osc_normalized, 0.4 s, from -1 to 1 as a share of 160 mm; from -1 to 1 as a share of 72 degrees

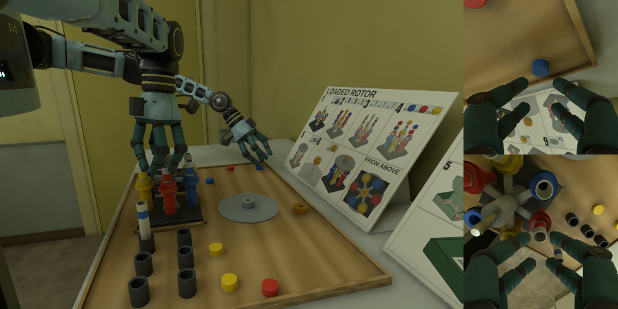R 404 -151 147, -12 -9 -99, 59 -81 0, 23, tips 19 -20 131, 19 20 131, -19 14 129, -19 -14 129. L 706 136 54, 51 -38 -77, 60 80 0, 29, tips 19 22 131, 19 -23 131, -19 -22 131, -19 22 131. Base. Camera 449 -638 301, 19 94 -28, 98 -21 -3

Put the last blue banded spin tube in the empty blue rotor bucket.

[-0.172, -0.306, -0.022, 0.001, -0.002, -0.052, 0.57, 0.000, 0.000, 0.000, 0.000, -0.007, -0.001, 0.000, 0.006, 0.003, 0.000, -0.007, 0.002, 0.000, 0.000, 0.000, 0.000, 0.000, 0.000, 0.48, 0.000, 0.000, 0.000, 0.000, 0.000, 0.000, 0.000, 0.000, 0.000, 0.000, 0.000, 0.000, 0.000, 0.000, 0.000]
